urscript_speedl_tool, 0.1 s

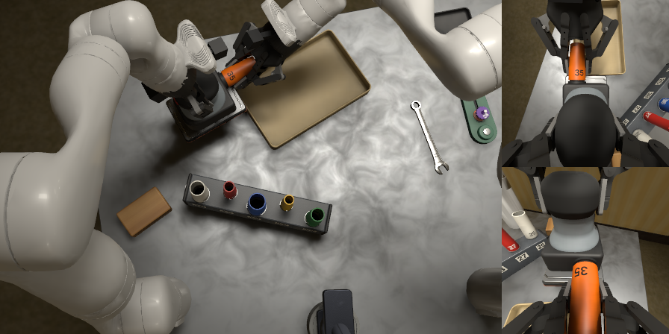R -18 964 396, -69 62 -37, -48 -2 87, 33. L -96 892 333, 23 96 13, 49 0 -87, 64. Camera 1092, 0 98 21, 100 0 0

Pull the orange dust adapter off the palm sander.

speedl(in_tool([-0.004, 0.008, -0.004, 0.41, 0.02, 0.51]), a=5) # right
rq_move(185) # right
speedl(in_tool([0.000, 0.000, 0.000, 0.00, 0.00, 0.00]), a=5) # left
rq_move(94) # left
